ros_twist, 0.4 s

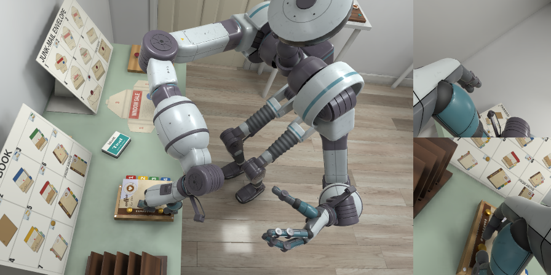R 750 196 832, 0 -1 -100, 81 -59 1, 12, tips 24 36 133, 26 81 135, 9 55 93. L 515 418 1033, 65 -76 8, -75 -65 -14, 119, tips 21 13 152, 30 -130 154, 6 -130 154. Base. Camera 928 509 1773, -41 -42 -81, -84 52 15

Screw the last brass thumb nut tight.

right_twist: {linear: {x: 0.005, y: 0.001, z: 0.000}, angular: {x: 0.00, y: 0.00, z: 1.21}}
right_gripper: {position: 0.012}
right_thumb: {thumb_x: 0.000, thumb_y: 0.000, thumb_z: 0.000}
right_index: {index_x: 0.000, index_y: 0.000, index_z: 0.000}
right_middle: {middle_x: 0.000, middle_y: 0.000, middle_z: 0.000}
left_twist: {linear: {x: 0.000, y: 0.000, z: 0.000}, angular: {x: 0.00, y: 0.00, z: 0.00}}
left_gripper: {position: 0.119}
left_thumb: {thumb_x: 0.000, thumb_y: 0.000, thumb_z: 0.000}
left_index: {index_x: 0.000, index_y: 0.000, index_z: 0.000}
left_middle: {middle_x: 0.000, middle_y: 0.000, middle_z: 0.000}
cmd_vel: {linear: {x: 0.000, y: 0.000}, angular: {z: 0.000}}
